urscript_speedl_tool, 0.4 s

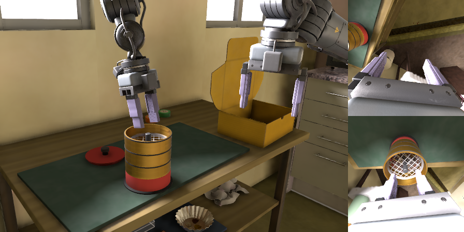R -61 262 717, 20 97 -16, 61 0 79, 48. L 205 180 606, 0 100 0, 89 0 -45, 94. Camera 444, 1 33 94, 100 -3 0

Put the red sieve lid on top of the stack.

speedl(in_tool([0.192, 0.016, -0.037, 0.04, 0.16, 0.12]), a=5) # right
rq_move(126) # right
speedl(in_tool([0.000, 0.000, 0.000, 0.00, 0.00, 0.00]), a=5) # left
rq_move(0) # left
